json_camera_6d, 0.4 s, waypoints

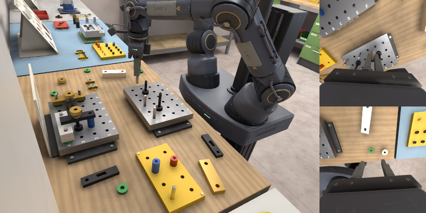R -91 -324 1090, -8 82 57, -47 -54 70, 50. L -84 -129 843, -8 82 57, 8 -56 82, 8. Base. Camera 540, 8 -82 -57
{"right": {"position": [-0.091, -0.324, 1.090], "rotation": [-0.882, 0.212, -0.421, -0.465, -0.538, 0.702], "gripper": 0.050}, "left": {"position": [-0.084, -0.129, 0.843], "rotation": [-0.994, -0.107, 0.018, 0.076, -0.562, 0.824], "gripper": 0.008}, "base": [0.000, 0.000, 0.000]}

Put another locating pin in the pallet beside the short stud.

{"right": {"position": [-0.091, -0.324, 1.090], "rotation": [-0.882, 0.213, -0.421, -0.466, -0.537, 0.703], "gripper": 0.050}, "left": {"position": [-0.108, -0.127, 0.900], "rotation": [-0.993, -0.116, 0.029, 0.090, -0.566, 0.819], "gripper": 0.000}, "base": [0.000, 0.000, 0.000]}
